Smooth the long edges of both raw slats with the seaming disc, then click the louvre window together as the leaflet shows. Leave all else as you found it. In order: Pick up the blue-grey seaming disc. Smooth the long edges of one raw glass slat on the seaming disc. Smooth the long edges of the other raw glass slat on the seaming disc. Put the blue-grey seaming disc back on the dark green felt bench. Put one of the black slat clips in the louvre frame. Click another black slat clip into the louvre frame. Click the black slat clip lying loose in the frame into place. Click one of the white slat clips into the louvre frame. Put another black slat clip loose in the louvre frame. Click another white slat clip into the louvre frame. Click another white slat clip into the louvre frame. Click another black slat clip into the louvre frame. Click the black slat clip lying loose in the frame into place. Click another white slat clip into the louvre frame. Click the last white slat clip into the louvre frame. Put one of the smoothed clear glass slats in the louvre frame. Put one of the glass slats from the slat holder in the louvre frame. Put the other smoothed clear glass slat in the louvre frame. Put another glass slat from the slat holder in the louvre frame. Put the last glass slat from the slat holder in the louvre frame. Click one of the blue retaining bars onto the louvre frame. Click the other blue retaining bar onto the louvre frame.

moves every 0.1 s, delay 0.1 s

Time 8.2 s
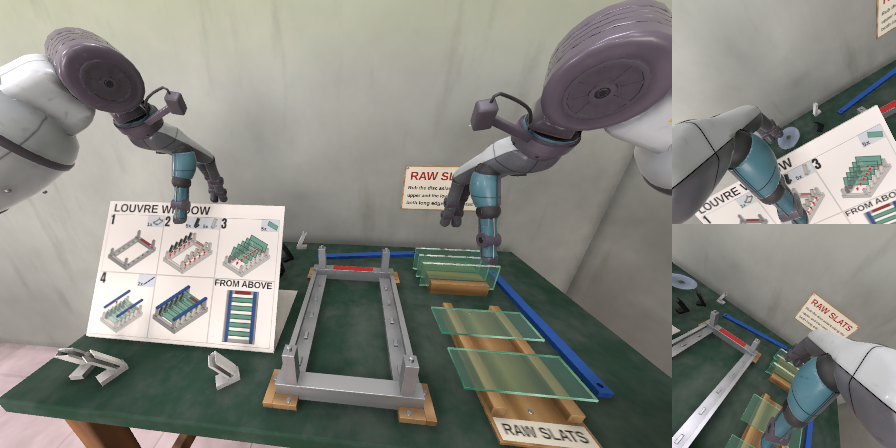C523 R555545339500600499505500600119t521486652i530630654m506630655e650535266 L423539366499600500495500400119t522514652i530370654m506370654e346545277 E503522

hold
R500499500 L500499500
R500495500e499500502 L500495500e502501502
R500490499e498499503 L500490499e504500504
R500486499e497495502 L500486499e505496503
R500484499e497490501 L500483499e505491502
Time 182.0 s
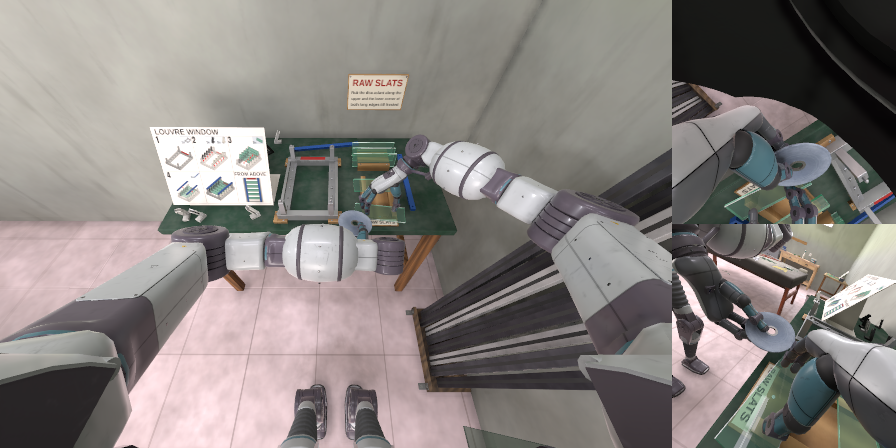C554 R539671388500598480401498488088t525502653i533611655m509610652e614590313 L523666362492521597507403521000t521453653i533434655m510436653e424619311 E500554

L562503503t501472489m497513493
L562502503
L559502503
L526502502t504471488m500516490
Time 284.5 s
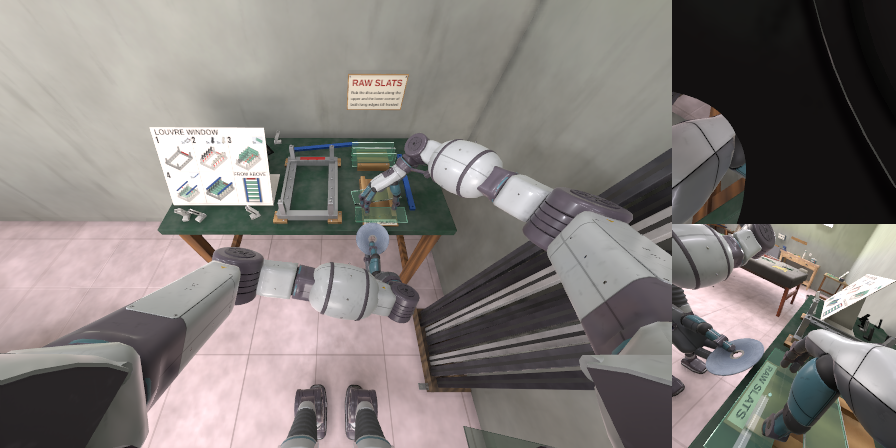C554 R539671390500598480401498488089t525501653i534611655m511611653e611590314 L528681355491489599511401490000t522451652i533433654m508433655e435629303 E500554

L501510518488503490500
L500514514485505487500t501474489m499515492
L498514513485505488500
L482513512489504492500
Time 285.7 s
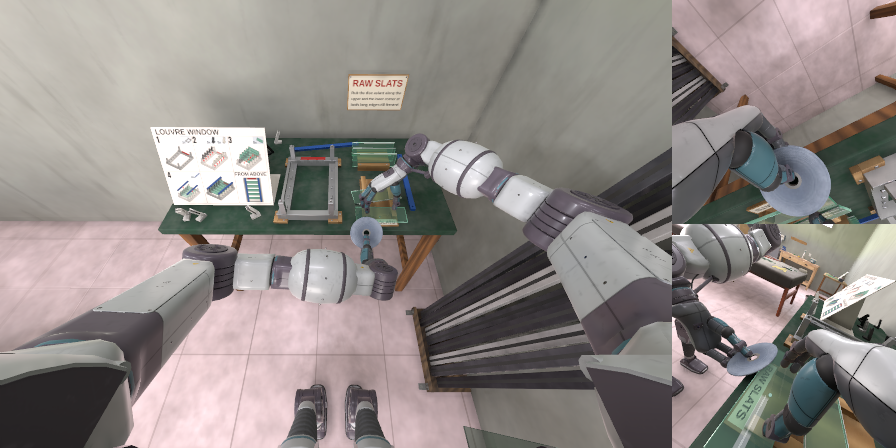C554 R539671391500598480401498488089t524501653i534611655m510610653e611591314 L531686362498507600492401507003t524459654i532434654m509437653e428627304 E500554

L554507504
L515506504t500464485m499506496
L472506505
L444507507
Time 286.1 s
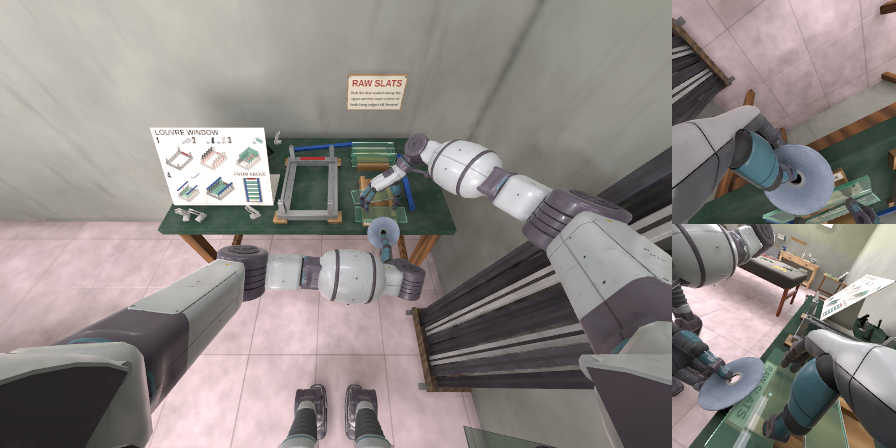C554 R539671391500598480401498488089t524502653i534611655m510612653e611590315 L538686361497507600492401507002t521458654i532434653m509437653e434629304 E500554

L437506507e440489500
L437506506e441487498
L445506506t515466487m499510495e450488497
L484507506
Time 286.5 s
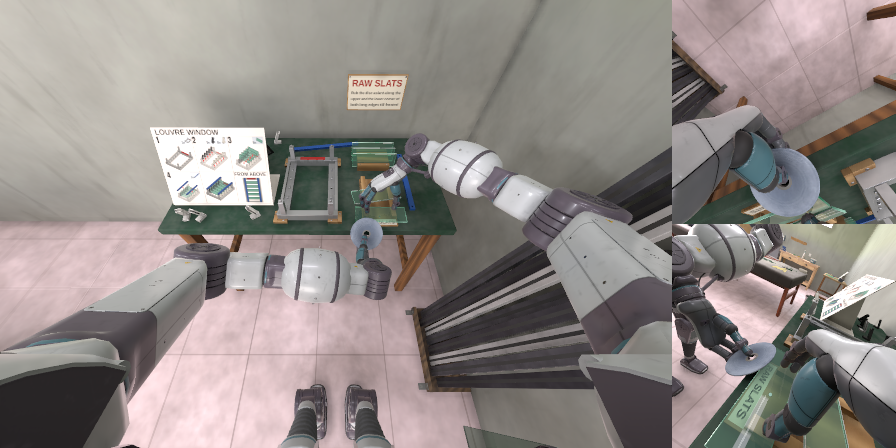C554 R539671390500598480401498488089t524501653i534611655m510611653e612590314 L516686361500508600492401508001t512456652i532434653m509435653e412624302 E500554

L528507506
L556506505t516466487m498510495
L563506505
L562506505t505464486m498507497
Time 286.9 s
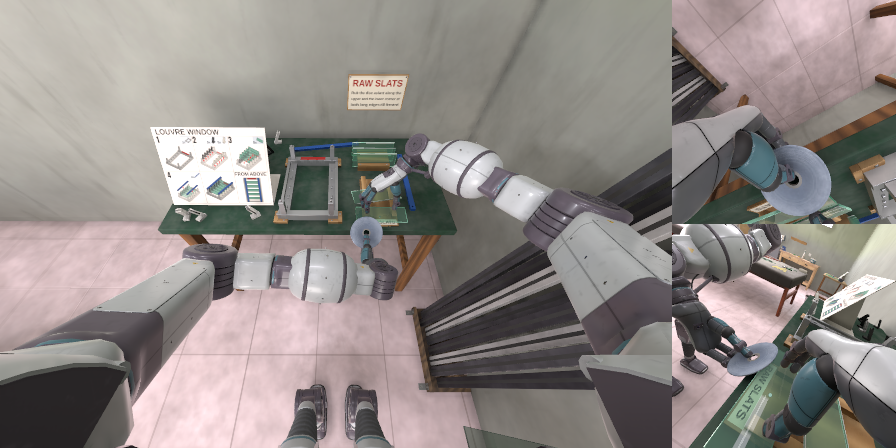C554 R539671390500598480401498488089t524501653i534611655m510610653e612590314 L531686362498507600492401507003t527459654i532433654m509437653e427627303 E500554

L555507504
L516507504t496463485i498514495m499506497
L473507505e471494504
Re495507499 L444507506e444490503
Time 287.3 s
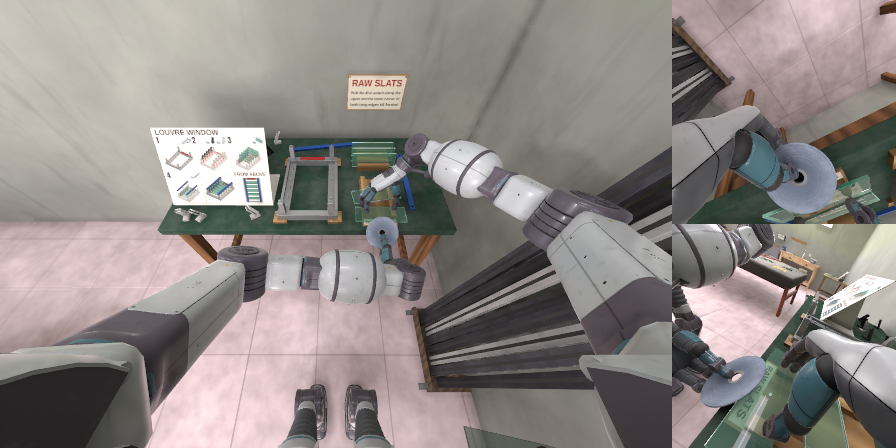C554 R539671390500598480401498488089t524502653i534611655m510612653e611590314 L538686361497507600492401507003t523458654i532433654m508437653e435629304 E500554

L437506507e439488500
L436507507e440488496
L445507506t514466487m500509495e449489495
L484507505e487497499
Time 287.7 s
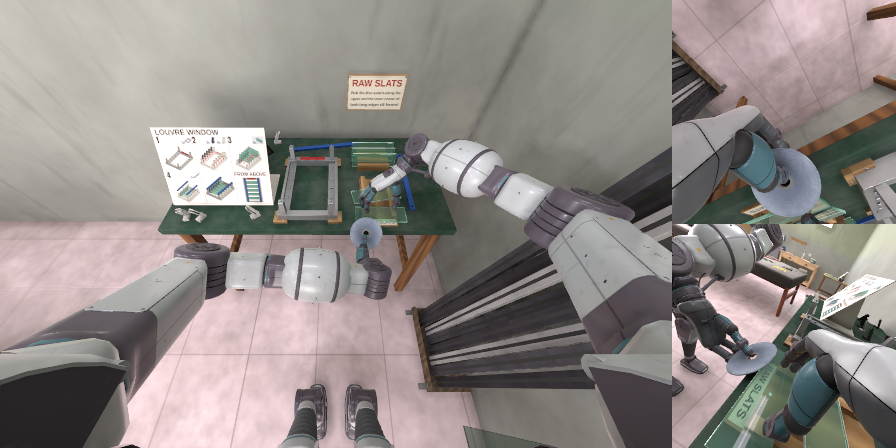C554 R539671391500598480401498488089t525502653i534611655m510611653e612589315 L518686361499508600492401508001t512456652i533433654m508435654e417625303 E500554

L528507505t516466487i498515494m499510495e529506505
L556506505
L563506505
L563506505t503463485m500505497
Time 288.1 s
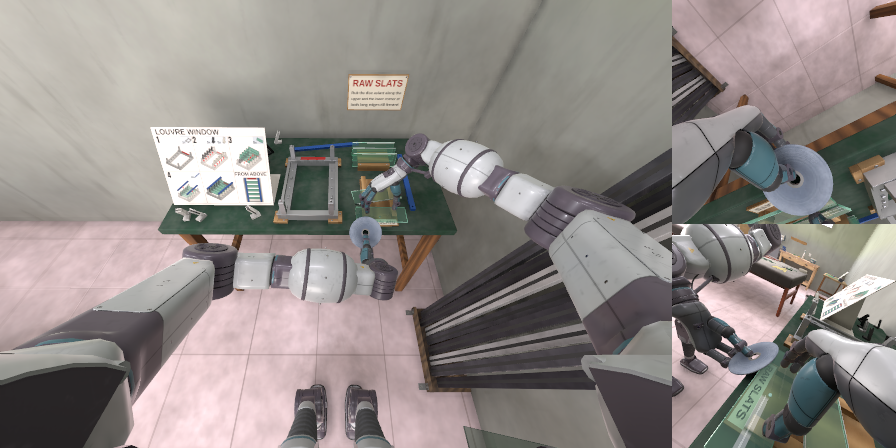C554 R539671390500598480401498488089t524501653i534611655m510611653e612589315 L531686362498507600492401507003t528459654i535433654m508437653e427627304 E500554

L555507504
L516507504t497463485
L473507505
L444507506t496463485i496514494e444491502
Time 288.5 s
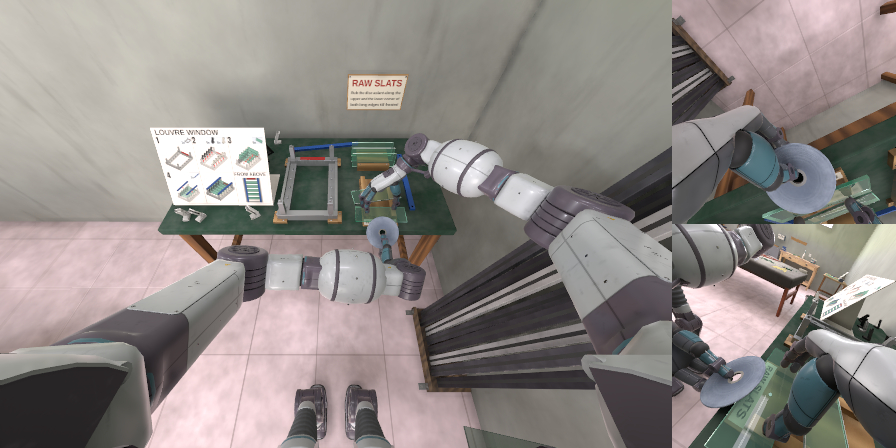C554 R539671390500598480401498488089t525502653i534611655m510612653e611589315 L538686361497507600492401507002t523458654i535434654m509437653e434629303 E500554

L437507506e440488501
L436507506t510465486m499507496
L441507506t515465487m499509496
L461506506t517466486m499510495
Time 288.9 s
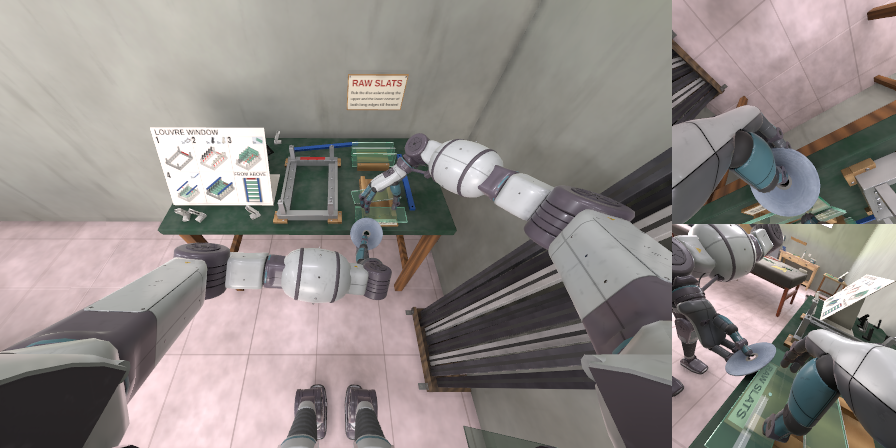C554 R539671390500598480401498488089t525502653i534611655m510611653e612589315 L515686361500508600492401508001t512455652i534434653m509434654e411624302 E500554

L483506506
Lt518465486
L498507505
L501507505t519465486i496514494
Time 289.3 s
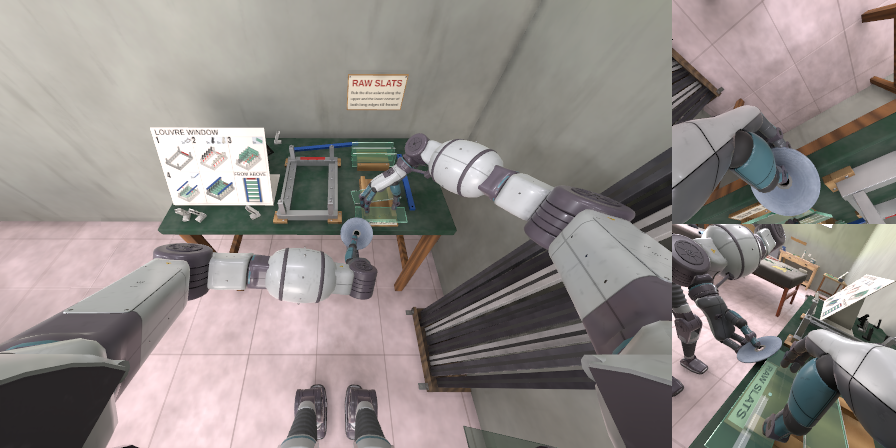C554 R539671390500598480401498488089t525502653i534611655m510611653e611589315 L511686361500508600492401508001t513455652i534434654m510434654e408623301 E500554

L520507505
L543507505t520465486i496515494
L558507505
L562507505e562508507
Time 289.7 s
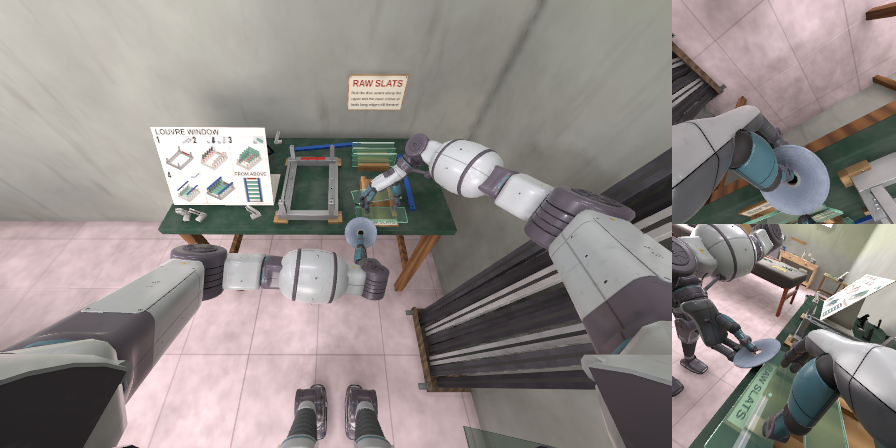C554 R539671391500598480401498488089t524501653i534611655m510610653e612589315 L525686361499507600492401507003t529458654i532433654m509437653e422627303 E500554

R503527497497499501500 L563507505t502463485i498516494m499506497e562505506
L555507504
L516507504t493463485i498516494m499505497
R504526497 L472507505
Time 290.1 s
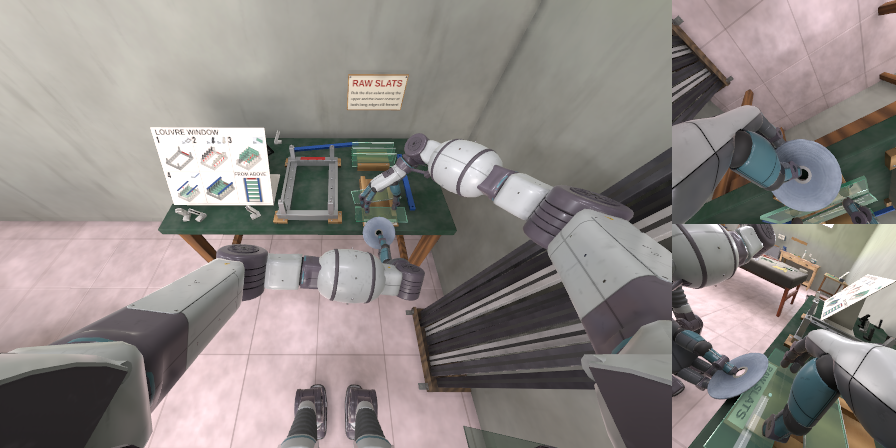C554 R539671391500598480401498488089t525501653i534611655m510610652e611589315 L544686362496507600492401506003t535459654i533433654m509437653e439629304 E500554

L444507506t493463485i497515494
L438506507
L437507507t506466486m498512493
L445507507t512467487m498514492e449487497
